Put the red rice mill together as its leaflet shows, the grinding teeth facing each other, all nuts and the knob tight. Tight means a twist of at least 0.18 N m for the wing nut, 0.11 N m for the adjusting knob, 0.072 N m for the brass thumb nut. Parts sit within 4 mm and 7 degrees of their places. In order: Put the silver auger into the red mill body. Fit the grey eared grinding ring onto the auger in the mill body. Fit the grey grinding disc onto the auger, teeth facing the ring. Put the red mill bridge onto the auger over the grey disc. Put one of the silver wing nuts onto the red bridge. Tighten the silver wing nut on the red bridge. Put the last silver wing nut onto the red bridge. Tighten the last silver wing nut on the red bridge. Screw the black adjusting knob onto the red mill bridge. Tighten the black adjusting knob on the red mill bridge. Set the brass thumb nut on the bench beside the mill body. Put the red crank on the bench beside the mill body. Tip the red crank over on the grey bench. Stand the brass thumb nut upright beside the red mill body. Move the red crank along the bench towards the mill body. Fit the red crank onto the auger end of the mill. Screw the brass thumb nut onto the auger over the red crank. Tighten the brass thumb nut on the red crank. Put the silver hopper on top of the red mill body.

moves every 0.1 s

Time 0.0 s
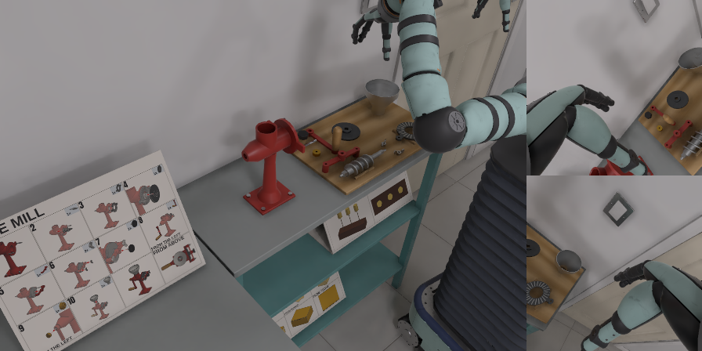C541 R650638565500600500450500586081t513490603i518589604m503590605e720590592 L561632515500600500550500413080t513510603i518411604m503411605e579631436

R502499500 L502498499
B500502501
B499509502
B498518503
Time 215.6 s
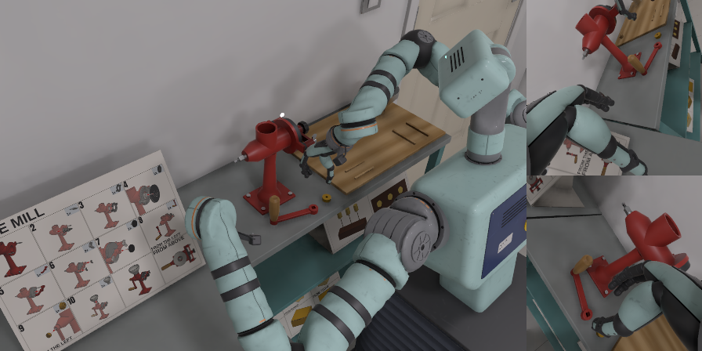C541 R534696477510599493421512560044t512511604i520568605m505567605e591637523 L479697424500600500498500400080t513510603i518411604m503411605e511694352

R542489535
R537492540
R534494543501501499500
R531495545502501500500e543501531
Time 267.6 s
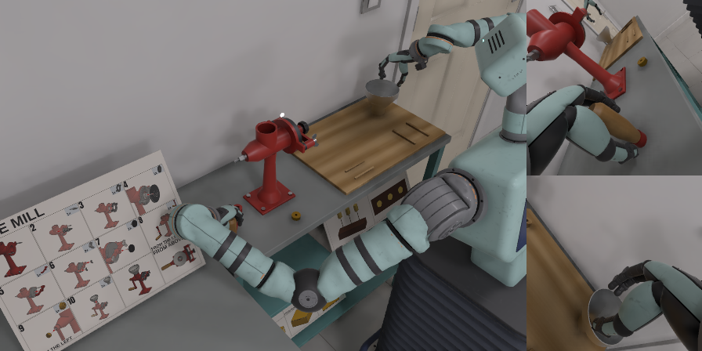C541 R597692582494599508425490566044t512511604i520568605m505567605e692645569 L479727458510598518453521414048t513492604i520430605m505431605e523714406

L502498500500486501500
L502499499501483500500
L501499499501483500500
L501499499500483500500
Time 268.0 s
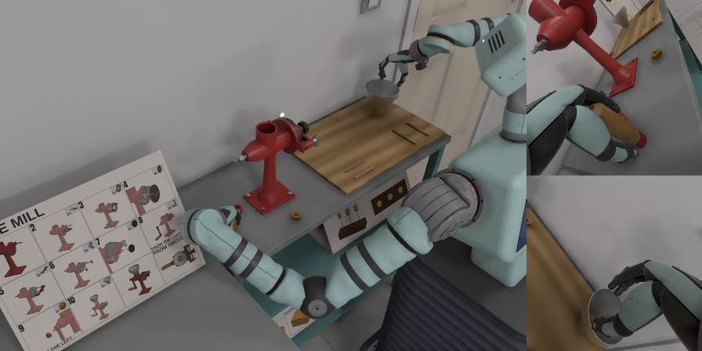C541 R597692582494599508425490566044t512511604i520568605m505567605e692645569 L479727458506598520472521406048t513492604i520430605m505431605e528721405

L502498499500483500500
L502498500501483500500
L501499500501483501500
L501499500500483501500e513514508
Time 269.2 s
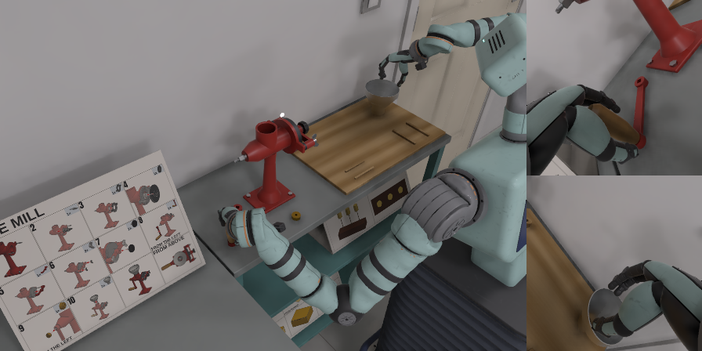C541 R597692582494599508425490566044t512511604i520568605m505567605e692645569 L479727458488597519550523416048t513492604i520430605m505431605e546736412

L501499500500484501500
L501498500500483501500
L502498500500483500500
L502499500500483500500e510506517
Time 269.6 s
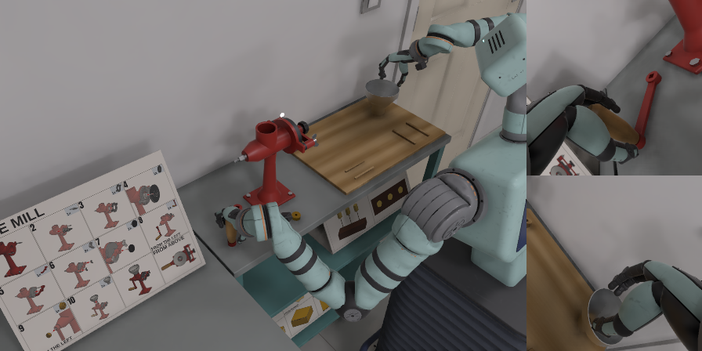C541 R597692582494599508425490566044t512511604i520568605m505567605e692645569 L479727458483597516570523432048t513492604i520430605m505431605e550739416

L501499500500483501500
L501498500500483501500
L501498500500483501500
L501499500499483501500
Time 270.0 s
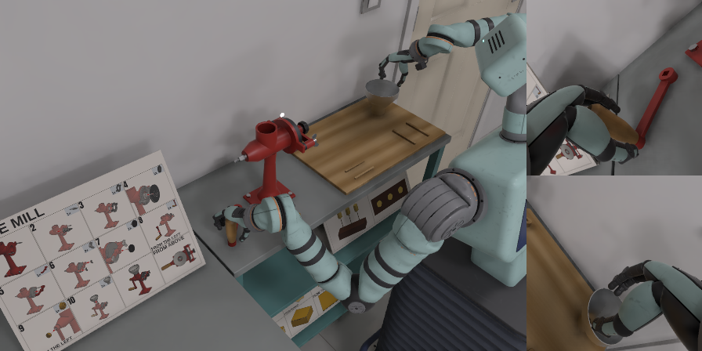C541 R597692582494599508425490566044t512511604i520568605m505567605e692645569 L479727459478597511585524453048t513492604i520430605m505431605e555741423

L501499500499483500500e505501510
L501499501500483500500e502500503
L501499500500483501500
L501499500500483501500e500500506
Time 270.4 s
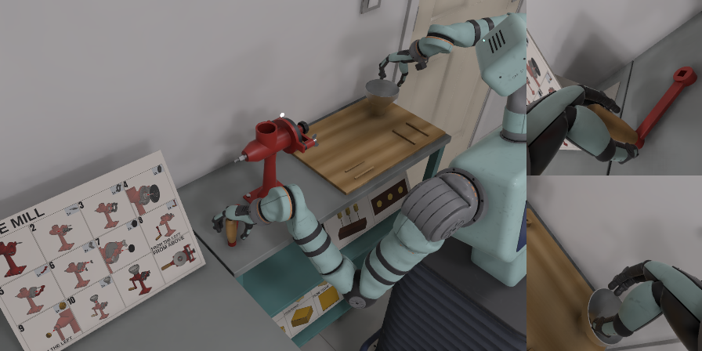C541 R597692582494599508425490566044t512511604i520568605m505567605e692645569 L479727459476597504594525477048t513492604i520430605m505431605e557742427

L501498500500483500500e496499503
L501499500499483500500e495498503
L501499500499484501500e495498504
L501498500500491501500
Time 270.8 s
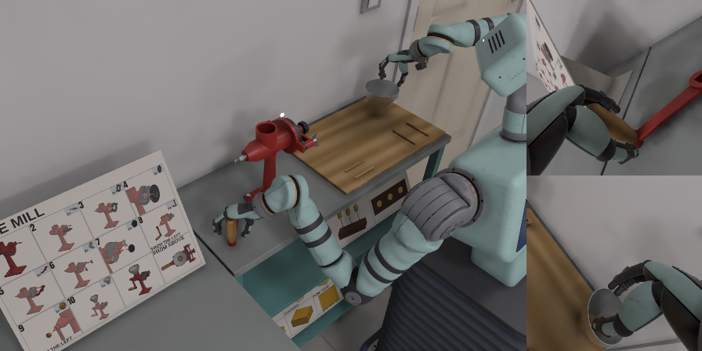C541 R597692582494599508425490566044t512511604i520568605m505567605e692645569 L479727459475597498597525498048t513492604i520430605m505431605e556741428

L500498500500497500500
hold
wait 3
L500499499
L500500498
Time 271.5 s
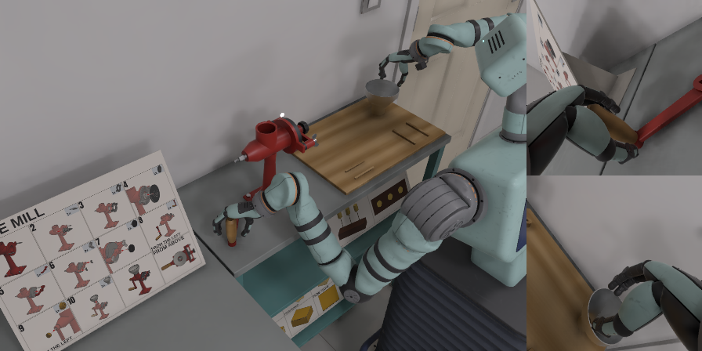C541 R597692582494599508425490566044t512511604i520568605m505567605e692645569 L479727459475597497597525504048t513492604i520430605m505431605e555741429

hold
hold
hold
L502499498501500500500t500494500i500505500m500505500
L503499497502499501500
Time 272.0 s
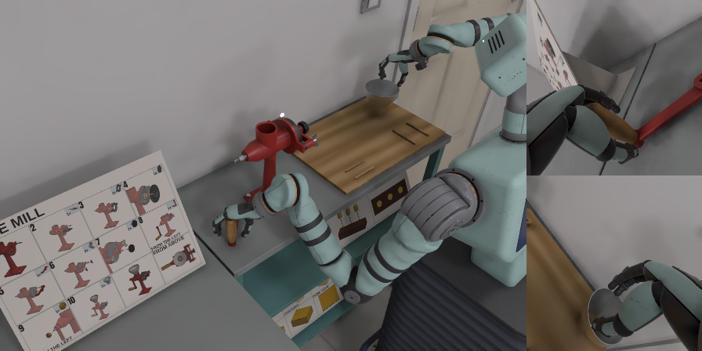C541 R597692582494599508425490566044t512511604i520568605m505567605e692645569 L479727458475597497597525504047t513491604i520431605m505431605e556742428

Li500505500m500505500
L501498499t500496500i500505500m500505500
Lt500496500i500505500m500505500
Lt500496500i500505500m500505500
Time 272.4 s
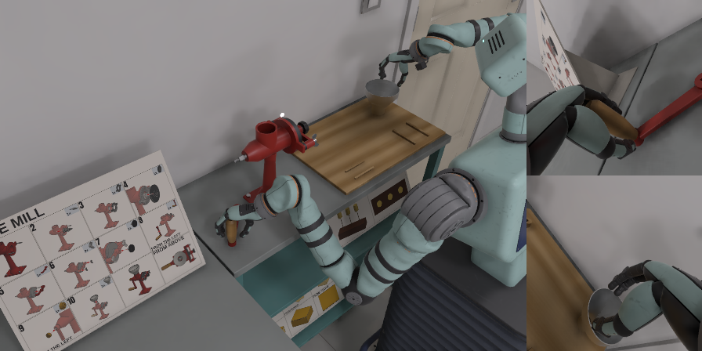C541 R597692582494599508425490566044t512511604i520568605m505567605e692645569 L479727458474597498596526505034t513485605i520438605m505438605e556742428

Lt500496500i500505500m500505500
Lt500496500i500505500m500505500
Lt499496500i500499500m500505500
Lt499496500m500506500
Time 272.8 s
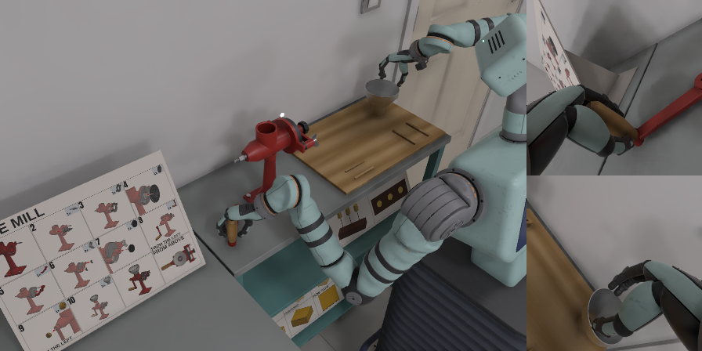C541 R597692582494599508425490566044t512511604i520568605m505567605e692645569 L479727458474597498596526505026t513481605i520443605m505443606e556742428

Lt500495500m500501500
Lt500498500
Lt501493498i499505499m500505498
Lt501487496i499509498m499510496
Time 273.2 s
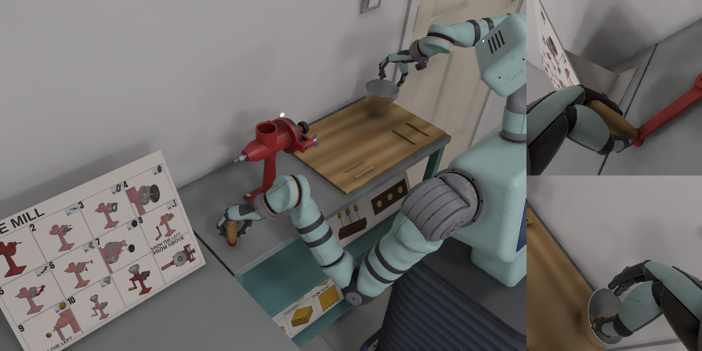C541 R597692582494599508425490566044t512511604i520568605m505567605e692645569 L479727458474597498596526505023t513478605i520440605m506444606e556742428

Lt502481494i499511498m499512495
Lm499512495
Lt501485495i499505499m500509496
Lt500486496i499505499
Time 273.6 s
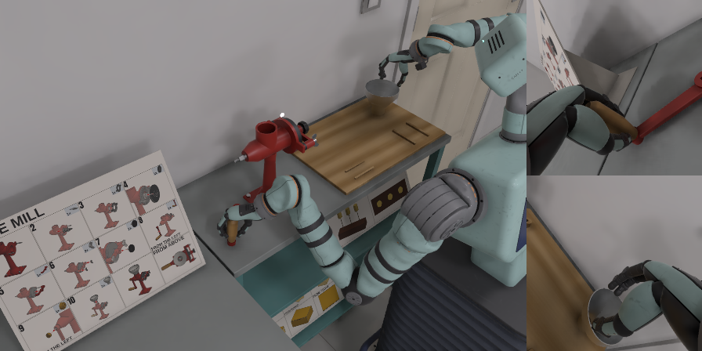C541 R597692582494599508425490566044t512511604i520568605m505567605e692645569 L479728458474597498596526505018t513476604i520445605m505446605e556742428

hold
hold
hold
L501497500
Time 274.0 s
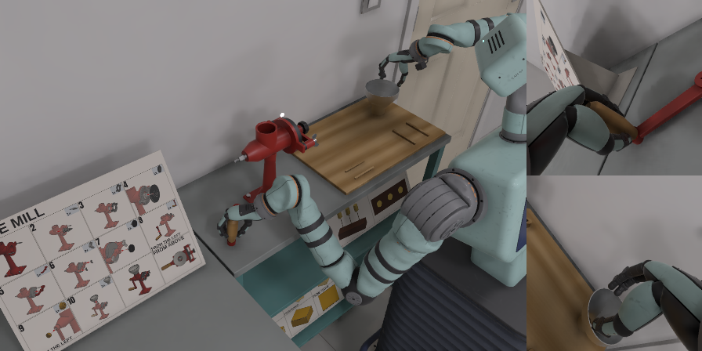C541 R597692582494599508425490566044t512511604i520568605m505567605e692645569 L479727458474597498596526505018t513476604i520445605m505446605e556742428

Lt500484495
hold
L501498499
Lt500483494i499506498m500510496
Li499507498
R501495499 L501495499t500482494e502497505
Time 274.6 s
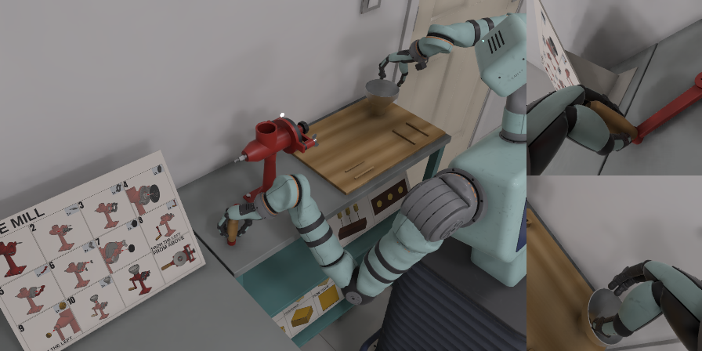C541 R597692582494600508425490566044t512511604i520568605m505567605e692645569 L479727458474597498596526505018t513476604i520445605m505446605e556742428

R502488498e500495499 L501488499e509490516
R502480498501500501500e500490498 L501480499e514481522
R502475498e500484497 L502474499500500501500t501481494i499507498m499511496e515474523
R502472498e499481496 L502470499t502479493i499508498e513471524
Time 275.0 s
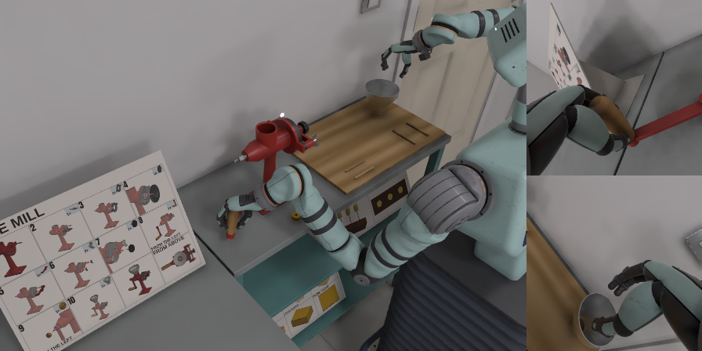C541 R597683582493599509425489566044t512511604i520568605m505567605e693640568 L480718458474596499596526505017t512476604i520445605m505447605e561734437

R501474499e498481497 L501473499e510471519
R500477500e498481497 L500477500m500511495e509472513
R499479500e498481497 L500478500e509473511
R500479499e498481497 L501479500e508473510
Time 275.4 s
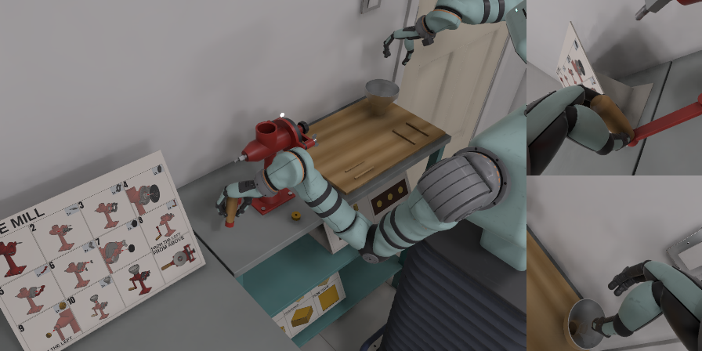C541 R597673582493599509426489566044t512511604i520568605m505567605e692631566 L479708458474596498596526505017t512475604i520444605m505447605e566722444

R501480499e498482497 L501480499e508474509
R501481499500500500500e498483497 L501480499e508474509
R500483500e498484498 L501481500e509473510
R500487500e497485498 L501486500e511474509
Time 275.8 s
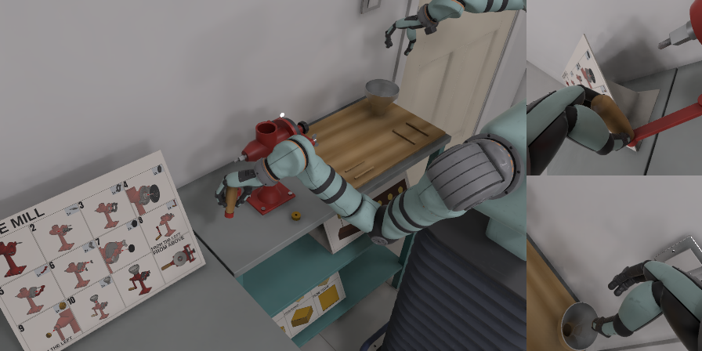C541 R597666582494599509426490566044t512511604i520568605m505567605e692623565 L480701458474596498596526505017t512475604i520444605m505447605e570710448

R500494500500500500500 L500493500500500499500e510482509
L500498499e505492508
Li498509497m500511496
R500498499500500500500
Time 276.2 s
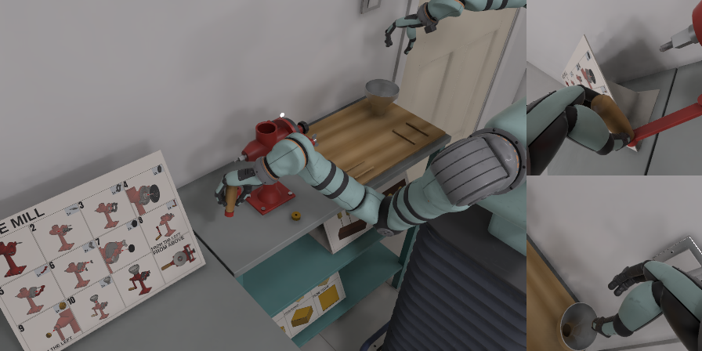C541 R597665582494599508426490566044t512511604i520568605m505567605e692621565 L479700458475597498597526505017t512475604i520444605m505447605e572705451

hold
hold
L502497498504500500500e499502496
L503498496508501499500e498505491
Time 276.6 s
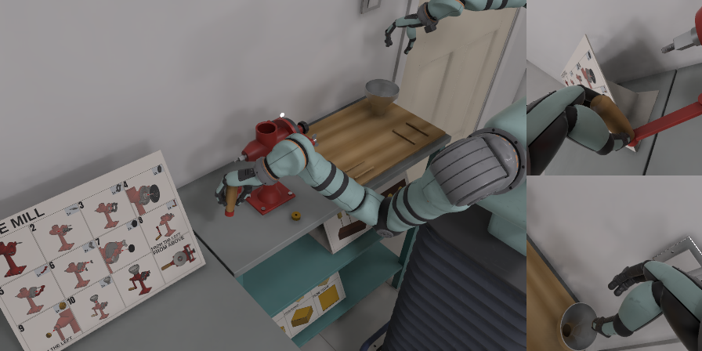C541 R597665582494599508426490566044t512511604i520568605m505567605e692621565 L480700458475597502597525506017t512476604i520444605m505447605e572706450

L506501493512502498500e498507486
L509504491516503496500e500509481
L510506488517504494500e500509478
L511507485517505493500e499509476
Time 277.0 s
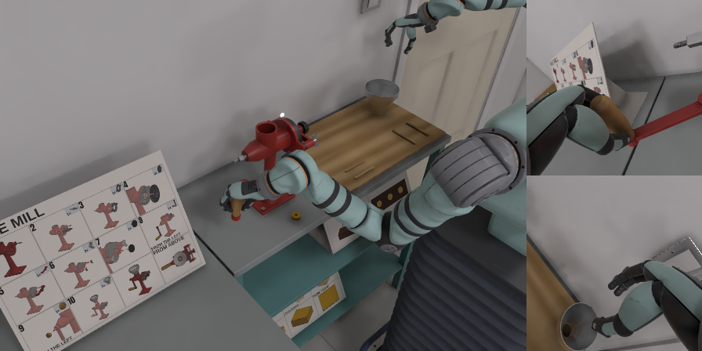C541 R597665582494599508426490566044t512511604i520568605m505567605e692621565 L484703455482595525598517506017t512476604i520444605m505447605e572709442

L510508484517505491500e497508474
L508508484516505490500e493507472
L504509484515505489500e489505470
L500509485514505487500e485503467
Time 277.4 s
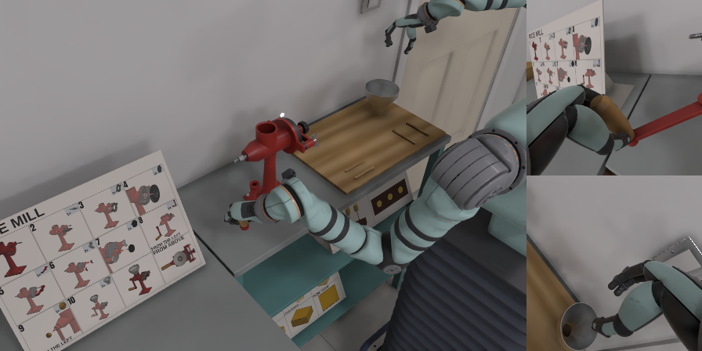C541 R597665582494599508426490566044t512511604i520568605m505567605e692621565 L487707449499588547600501500017t512476604i520444605m505447605e570713430

L496507487513505486500e481500464
L493505488512504486500e479497462
R501498499 L491504490511504485500e477494464
L489504493510504485500e476490475
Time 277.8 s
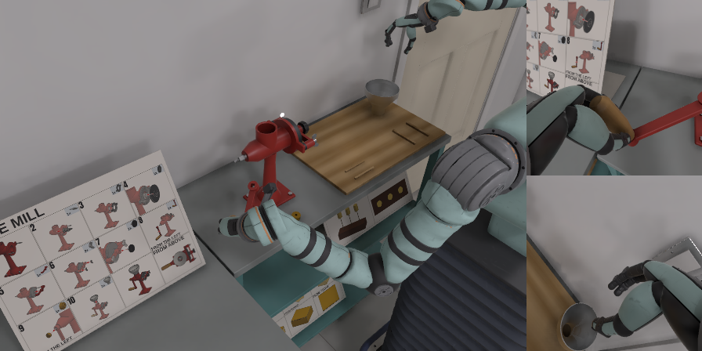C541 R597665582494599508426490566044t512511604i520568605m505567605e692621565 L484710446521577560598480492017t512476604i520444605m505447605e561711414

L488503495510503484500e476488487
L487501498510503484500e475487494
L488500501509503484500
L489500503508502484500
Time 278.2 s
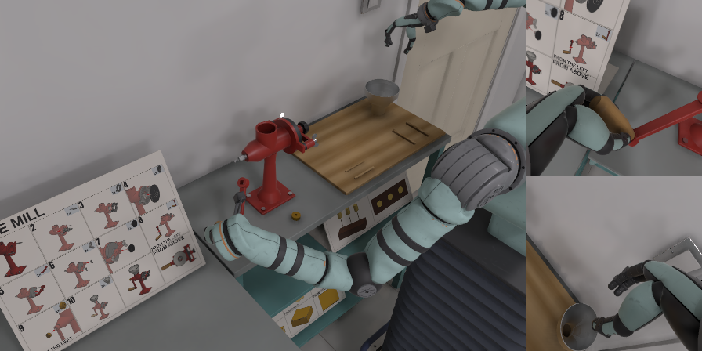C541 R597665582494599508426490566044t512511604i520568605m505567605e692621565 L479711446540562568590460484017t512475604i520444605m505447605e550706410

L492499504507501484500
L494498507507501484500
L498499509507500483500
L502499511506500483500e488491504
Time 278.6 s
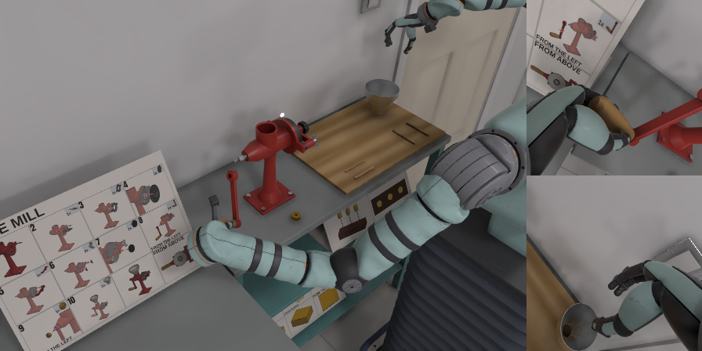C541 R597665582494599508426490566044t512511604i520568605m505567605e692621565 L477711450556539573575438476017t512475604i520444605m505447605e542700408

L507499513506500483500e493495505
L511499515506499484500
L512498513505499486500
L510498509503499490500
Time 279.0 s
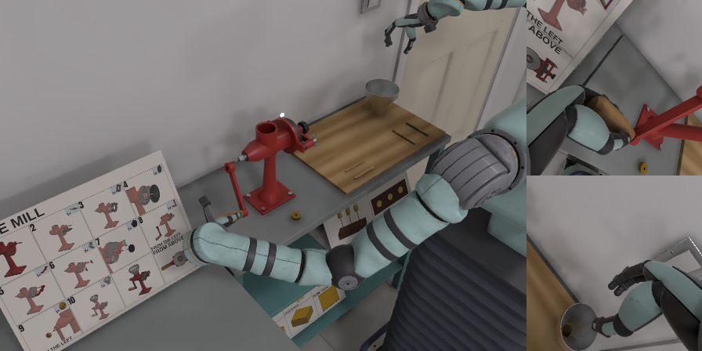C541 R597665582494599508426490566044t512511604i520568605m505567605e692621565 L481711456562519576559425471017t513475604i520444605m505447605e541699409

L507498504502500494500
L504498501501500498500
hold
hold
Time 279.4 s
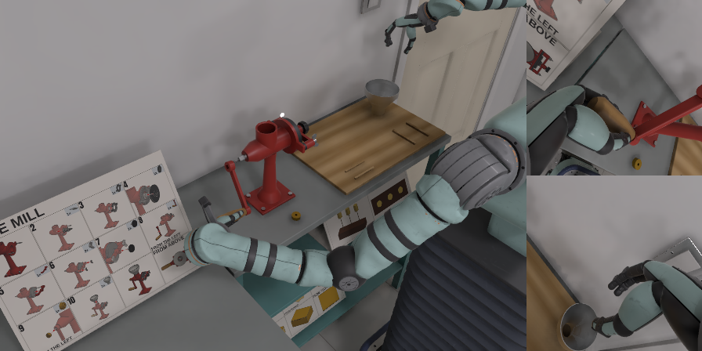C541 R597665582494599508426490566044t512511604i520568605m505567605e692621565 L482711457562516576556423470017t513475604i520444605m505447605e541699409

L505497502501500496500
L509497504503499492500
L510497504503498490500
L510497504503499491500
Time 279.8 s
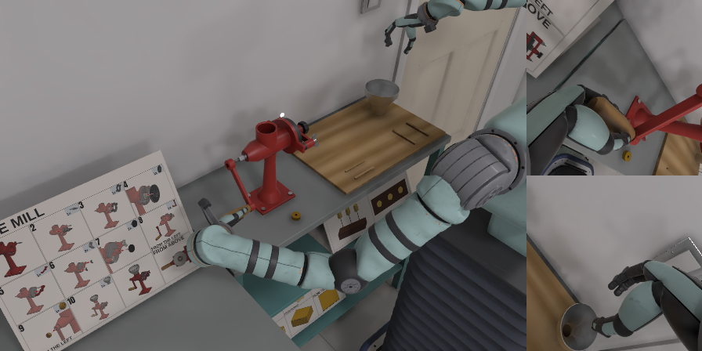C541 R597665582494599508426490566044t512511604i520568605m505567605e692621565 L485710459563506578547418469017t513475604i520444605m505447605e542700408

L507497502502500495500
L503497500501500498500
hold
hold
L501498500
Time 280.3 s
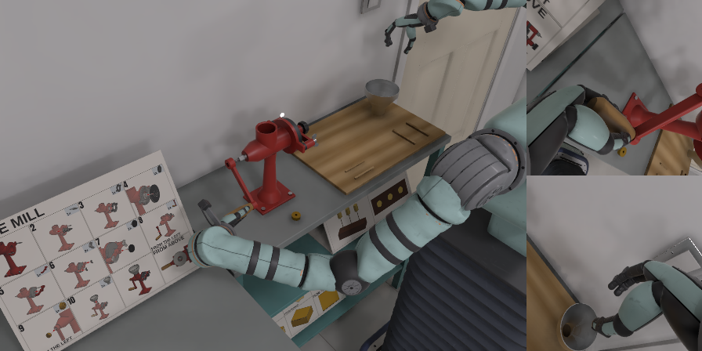C541 R597665582494599508426490566044t512511604i520568605m505567605e692621565 L486710459563503578544416467017t513475604i520444605m505447605e543700407

L503498501e501501505
L505497502500501501500
L506497503
L506498503
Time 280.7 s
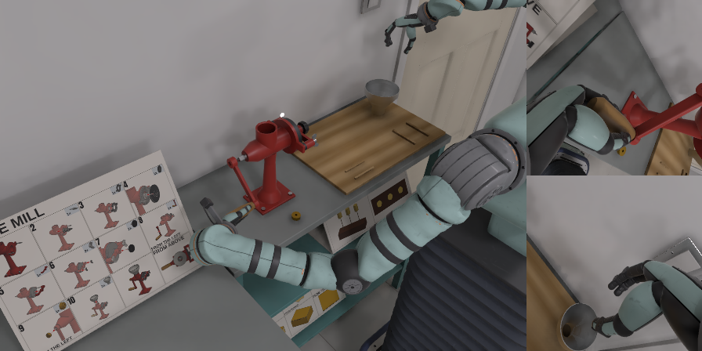C541 R597665582494599508426490566044t512511604i520568605m505567605e692621565 L488710460563504577545417467017t513475604i520444605m505447606e544701408

L505498503
L505498503
L505498502t500481493i499510497
hold
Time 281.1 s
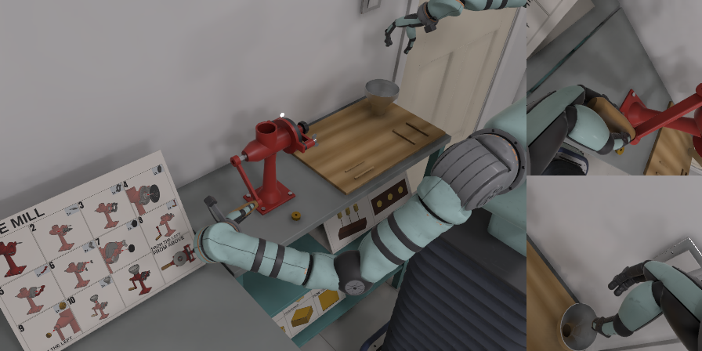C541 R597665582494599508426490566044t512511604i520568605m505567605e692621565 L489710461563504577545417467017t513475604i520444605m505447606e545702408

L502498500
L502498500
L502498501
hold
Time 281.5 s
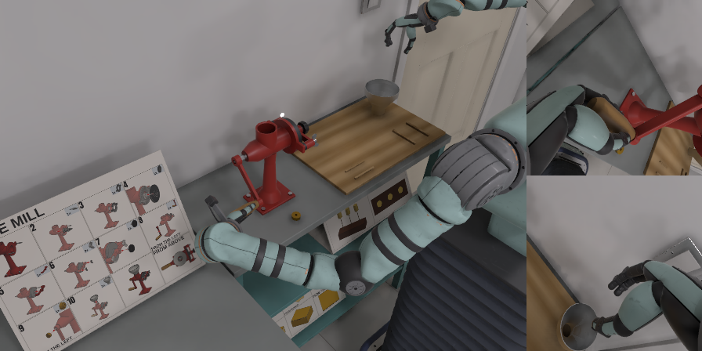C541 R597665582494599508426490566044t512511604i520568605m505567605e692621565 L490710462563504577545417467017t512475604i520444605m505447606e545702408

hold
L502497500
L503497500
L503498500
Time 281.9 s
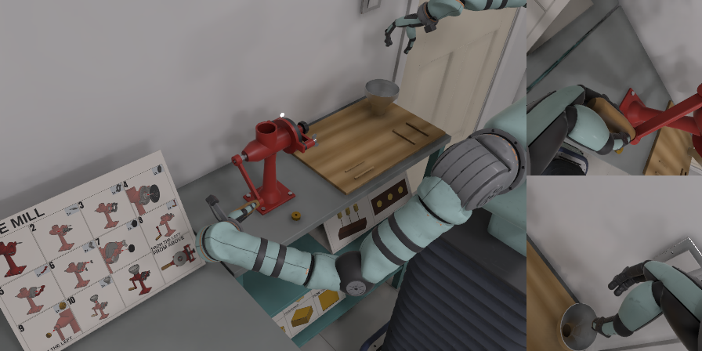C541 R597665582494599508426490566044t512511604i520568605m505567605e692621565 L490710462563504577545417467017t512475604i520444605m505447606e546703408

hold
L502498500
L502498500
L502498500
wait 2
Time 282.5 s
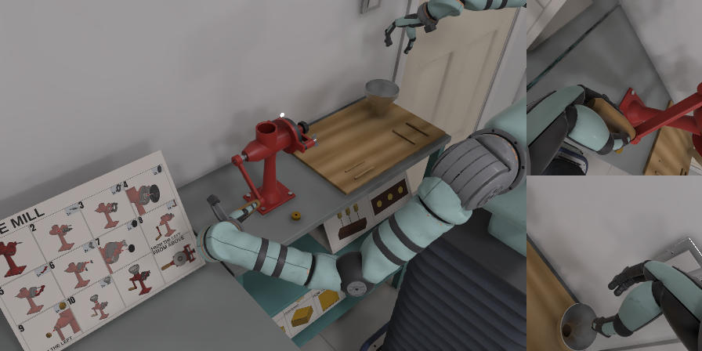C541 R597665582494599508426490566044t512511604i520568605m505567605e692621565 L491710462563504577545417467017t512475604i520444605m505447606e546703408

L501499500
hold
L500499500
L500499500
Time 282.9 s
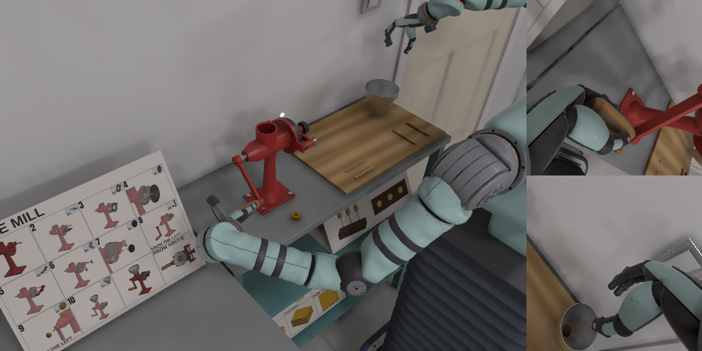C541 R597665582494599508426490566044t512511604i520568605m505567605e692621565 L490711462563503577545417467017t512475604i520444605m505447606e546703408

hold
L501499500
L501499501
hold
L502498500
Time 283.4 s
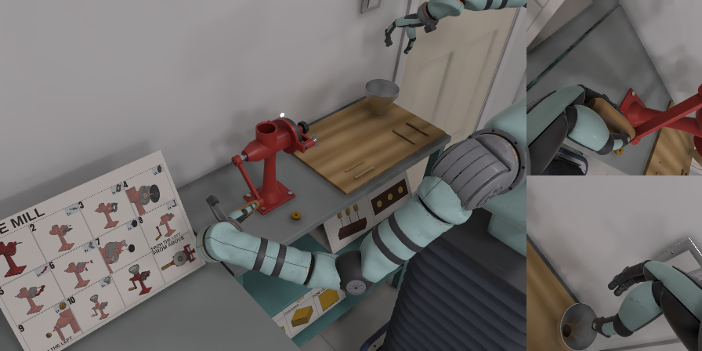C541 R597665582494599508426490566044t512511604i520568605m505567605e692621565 L490711463563503577545417467017t512475604i520444605m505446606e546703409

L502497499
L502497499
hold
hold
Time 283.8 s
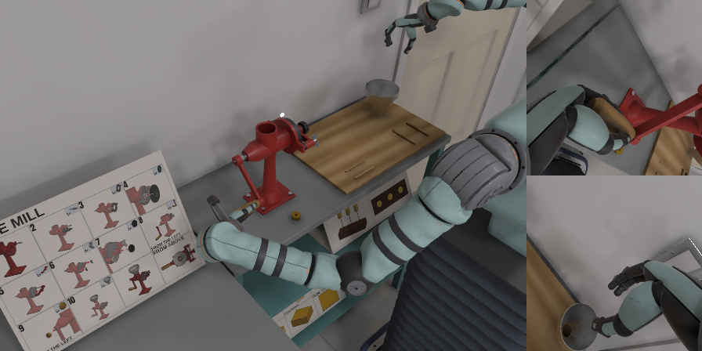C541 R597665582494599508426490566044t512511604i520568605m505567605e692621565 L491711463563504577545417467017t512475604i520444605m505446606e546703408

L501498500499501501500
L500497499498502501500
L500496499498502501500
L502496500
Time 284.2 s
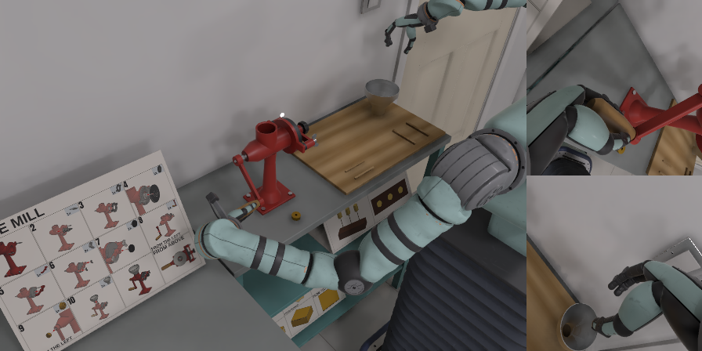C541 R597665582494599508426490566044t512511604i520568605m505567605e692621565 L490711463565506576545416468017t512475604i520444605m505446606e545702408

L504497502
L505498503
L505498502
L505498502e502502505
